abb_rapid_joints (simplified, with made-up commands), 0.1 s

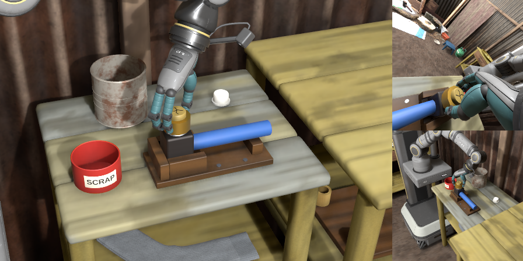R joints -28 44 -23 67 0 104 152, 469 59 101, 1 0 -100, -83 -56 -1, 37, tips 12 15 104, 19 66 105, 3 64 105. Torso joints 340. Base. Camera 214 -709 666, 29 76 -59, 94 -35 1
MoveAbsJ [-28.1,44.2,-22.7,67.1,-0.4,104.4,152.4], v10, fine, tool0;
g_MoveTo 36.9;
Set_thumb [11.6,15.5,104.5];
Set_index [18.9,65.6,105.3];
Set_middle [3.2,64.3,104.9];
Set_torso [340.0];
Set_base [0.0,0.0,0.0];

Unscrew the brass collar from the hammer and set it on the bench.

MoveAbsJ [-35.1,33.4,-20.3,83.7,-18.1,87.3,130.0], v800, fine, tool0;
g_MoveTo 21.9;
Set_thumb [17.4,57.5,85.5];
Set_index [16.9,33.6,94.4];
Set_middle [3.8,48.3,99.9];
Set_base [0.0,0.1,0.0];
